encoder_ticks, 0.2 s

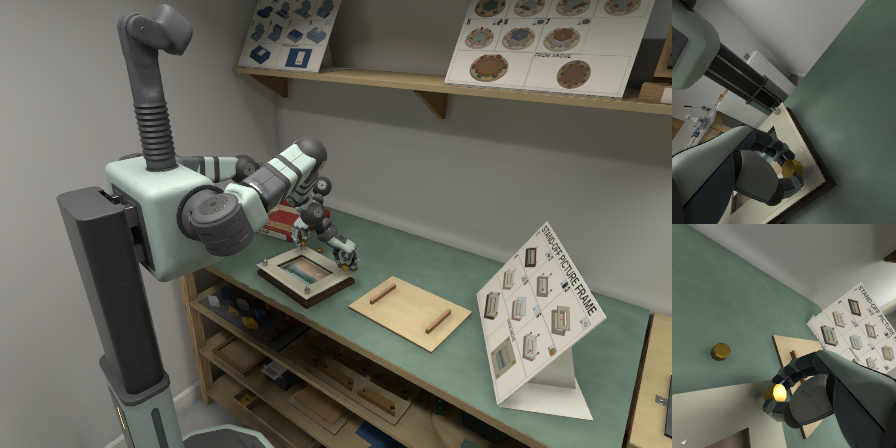R joints 108 -10 38 88 66 1 56, 521 -107 929, 1 1 -100, 61 -79 0, 18, tips 13 24 104, 20 54 105, 5 55 106, -9 36 47. L joints 86 -3 13 26 -36 -97 -128, 525 110 930, 1 0 -100, 99 15 0, 19, tips 12 -25 103, 20 -55 105, 5 -57 105, -9 -36 47. Torso joints 825. Base. Camera -276 -909 1617, 62 65 -43, 72 -69 -1
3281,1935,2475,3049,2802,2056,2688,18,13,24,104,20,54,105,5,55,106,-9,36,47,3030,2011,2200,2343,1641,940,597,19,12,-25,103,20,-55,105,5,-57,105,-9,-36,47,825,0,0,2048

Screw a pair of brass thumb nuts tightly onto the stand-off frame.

3266,1918,2484,3005,2838,2007,2727,3,14,33,102,19,49,104,4,48,103,-9,36,47,3016,1993,2187,2309,1642,905,544,4,11,-40,98,19,-48,103,5,-49,103,-9,-35,47,826,0,0,2048
